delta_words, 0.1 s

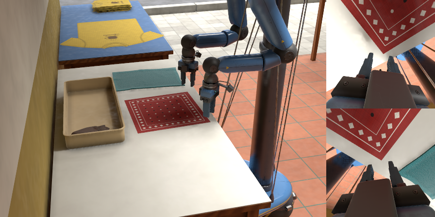R 111 857 1901, 0 100 0, -87 0 50, 42. L 186 853 1570, -2 100 -1, 52 2 85, 40. Base. Camera 909, -1 47 88, 100 2 0

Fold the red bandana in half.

R right 0 L right 13 down 3 away 3 tipaway 1 ccw 2 tipright 1 B500500500
